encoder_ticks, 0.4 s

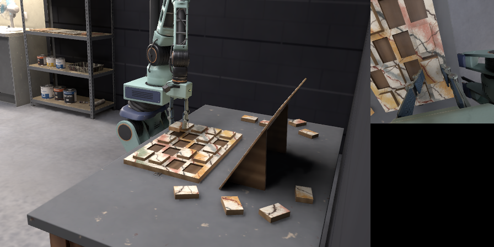R joints 24 16 -23 142 16 23 -149, 233 -210 71, 0 0 -100, -100 2 0, 50. Torso joints 368. Base. Camera 873 -1581 599, -38 86 -33, 91 42 4
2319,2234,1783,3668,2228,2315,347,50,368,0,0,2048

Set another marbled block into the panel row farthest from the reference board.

2321,2249,1785,3671,2250,2295,327,45,368,0,0,2048
